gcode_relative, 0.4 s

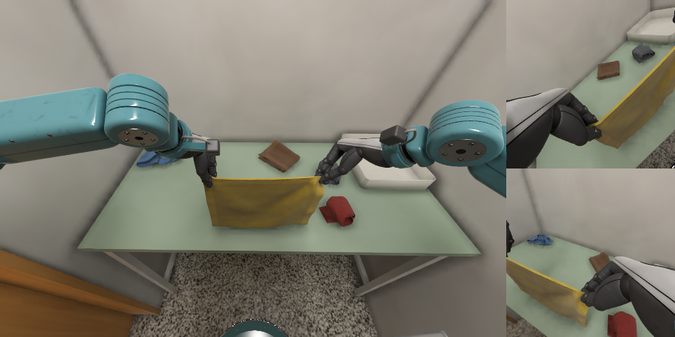R 409 -192 1050, -12 54 -83, 99 -2 -16, 0, tips 17 44 124, 22 53 126, 6 41 122. L 431 68 1045, -17 -7 -98, -97 18 16, 0, tips 15 -37 125, 21 -49 125, 6 -49 125. Base. Head -5 46. Camera 147 -7 1367, 69 -6 -72, -9 -100 0

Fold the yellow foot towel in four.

G4 P0
